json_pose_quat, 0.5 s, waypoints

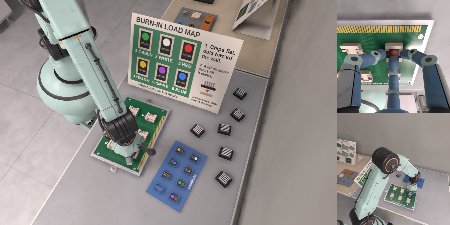R 310 -264 36, -11 1 -99, -57 -82 6, 22, tips 0 -25 146, 20 11 147, 8 -4 131. Camera 548 -448 790, -18 44 -88, 95 31 -4
{"arm": {"position": [0.310, -0.264, 0.036], "rotation": [0.013, 0.952, -0.302, -0.053], "gripper": 0.022, "thumb": [0.000, -0.025, 0.146], "index": [0.020, 0.011, 0.147], "middle": [0.008, -0.004, 0.131]}}

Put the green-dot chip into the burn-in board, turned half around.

{"arm": {"position": [0.370, -0.277, 0.057], "rotation": [0.011, 0.947, -0.320, -0.035], "gripper": 0.023, "index": [0.021, 0.012, 0.147], "middle": [0.008, -0.005, 0.130]}}
